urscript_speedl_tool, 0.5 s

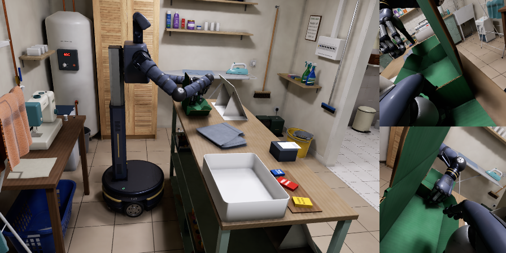R 122 634 2056, -12 99 9, -8 -10 99, 96, tips 15 -12 123, 21 104 125, 4 105 126, -12 107 121, -28 104 102. L 47 752 2237, -15 95 -26, -20 22 95, 0, tips 17 -42 123, 20 -54 126, 4 -55 124, -12 -43 119, -27 -49 110. Base. Camera 769, 3 40 92, 100 -7 0

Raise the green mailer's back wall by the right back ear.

speedl(in_tool([0.014, -0.242, -0.077, -0.46, -0.06, 0.49]), a=5) # right
rq_move(0) # right
set_thumb([0.000, 0.000, 0.000]) # right
set_index([0.000, 0.000, 0.000]) # right
set_middle([0.000, 0.000, 0.000]) # right
set_ring([0.000, 0.000, 0.000]) # right
set_little([0.000, 0.000, 0.000]) # right
speedl(in_tool([0.000, -0.001, 0.000, 0.00, 0.00, 0.00]), a=5) # left
rq_move(255) # left
set_thumb([0.000, 0.000, 0.000]) # left
set_index([0.000, 0.000, 0.000]) # left
set_middle([0.000, 0.000, 0.000]) # left
set_ring([0.000, 0.000, 0.000]) # left
set_little([0.000, 0.000, 0.000]) # left
set_base([0.000, 0.000, 0.000])
